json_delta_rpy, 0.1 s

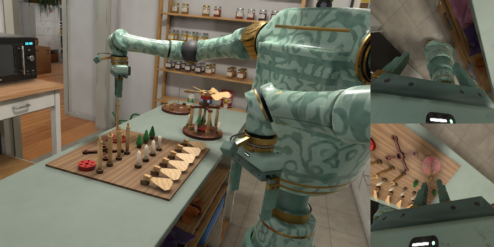R 432 -605 210, -1 0 -100, 3 -100 0, 24. L 298 163 160, -1 0 -100, 0 -100 0, 110. Base. Camera 683 639 504, -39 -87 -30, -92 38 10

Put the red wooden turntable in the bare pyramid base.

{}
